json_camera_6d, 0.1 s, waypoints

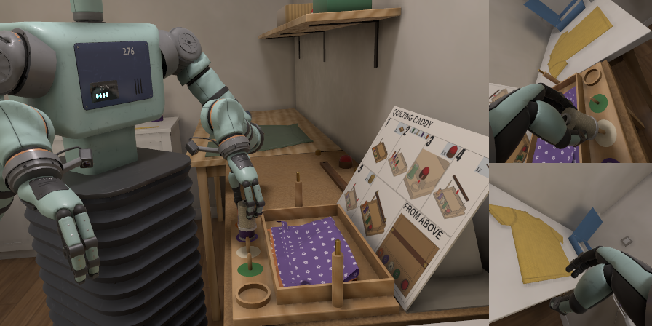R -191 120 445, 23 97 8, 60 -8 -80, 45, tips 13 10 105, 18 68 105, 3 68 105. L 3 95 769, 7 95 29, -51 -22 83, 28, tips 13 -18 104, 17 -58 105, 3 -58 105. Base. Camera 424, -7 -96 -29
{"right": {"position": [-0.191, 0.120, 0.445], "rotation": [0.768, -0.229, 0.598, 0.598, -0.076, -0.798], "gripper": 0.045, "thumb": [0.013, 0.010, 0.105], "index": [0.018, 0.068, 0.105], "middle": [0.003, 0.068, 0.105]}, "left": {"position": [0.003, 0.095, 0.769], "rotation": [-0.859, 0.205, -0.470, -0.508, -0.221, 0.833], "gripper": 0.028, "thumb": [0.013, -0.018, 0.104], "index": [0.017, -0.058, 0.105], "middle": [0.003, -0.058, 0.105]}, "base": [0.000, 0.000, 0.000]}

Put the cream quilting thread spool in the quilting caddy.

{"right": {"position": [-0.190, 0.120, 0.446], "rotation": [0.768, -0.229, 0.598, 0.598, -0.076, -0.798], "gripper": 0.045, "thumb": [0.013, 0.010, 0.105], "index": [0.018, 0.068, 0.105], "middle": [0.003, 0.068, 0.105]}, "left": {"position": [0.003, 0.103, 0.769], "rotation": [-0.855, 0.202, -0.477, -0.514, -0.213, 0.831], "gripper": 0.014, "thumb": [0.013, -0.030, 0.102], "index": [0.017, -0.052, 0.104], "middle": [0.004, -0.053, 0.104]}, "base": [0.000, 0.001, -0.001]}
